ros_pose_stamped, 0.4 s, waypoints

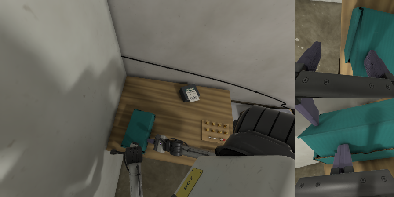R 248 -121 120, 81 37 -46, 42 -91 0, 0. L 279 4 160, 16 7 -99, 41 -91 0, 94. Base. Head -49 66. Camera 199 -45 980, 27 -31 -91, -75 -66 0
right_pose: {position: {x: 0.2484, y: -0.1209, z: 0.1201}, orientation: {x: -0.836, y: -0.181, z: -0.506, w: 0.111}}
right_gripper: {position: 0.0000}
left_pose: {position: {x: 0.2790, y: 0.0043, z: 0.1595}, orientation: {x: -0.974, y: -0.210, z: -0.085, w: 0.016}}
left_gripper: {position: 0.0939}
base: {forward: 0.0000, left: 0.0000, turn_left: 0.000}
head: {pan: -0.851, tilt: 1.151}

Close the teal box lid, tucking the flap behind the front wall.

right_pose: {position: {x: 0.2278, y: -0.1386, z: 0.1302}, orientation: {x: -0.836, y: -0.182, z: -0.505, w: 0.110}}
right_gripper: {position: 0.0003}
left_pose: {position: {x: 0.2715, y: 0.0004, z: 0.1354}, orientation: {x: -0.974, y: -0.210, z: -0.084, w: 0.017}}
left_gripper: {position: 0.0940}
base: {forward: 0.0000, left: 0.0001, turn_left: 0.000}
